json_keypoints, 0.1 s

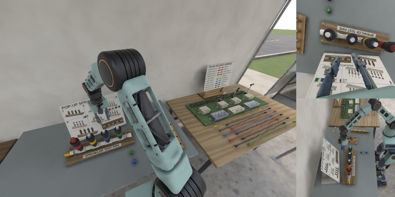R 532 244 204, 6 4 -100, -44 90 1, 47. Base. Camera 0 106 754, 74 -27 -62, -34 -94 0
{"arm": {"points": [524.7, 239.5, 323.2, 546.5, 214.5, 203.2, 517.0, 274.3, 203.9]}, "base": [0.0, 0.0, 0.000]}

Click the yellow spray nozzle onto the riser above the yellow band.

{"arm": {"points": [542.0, 190.9, 311.2, 564.2, 164.9, 191.4, 536.2, 225.5, 191.7]}, "base": [-0.1, -0.1, 0.000]}
